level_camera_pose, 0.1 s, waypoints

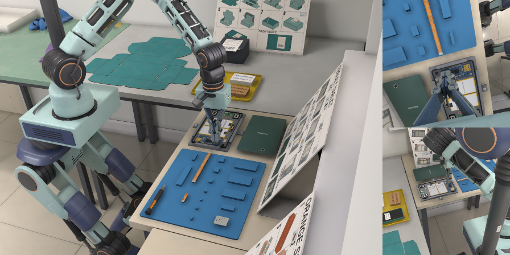R 16 823 1136, 0 100 0, -93 0 36, 0. Base. Camera 1642, -4 57 82, 100 8 0
R504706534500600500407500536000 B500500500

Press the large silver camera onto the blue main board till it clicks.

R504706534500600500407500537000
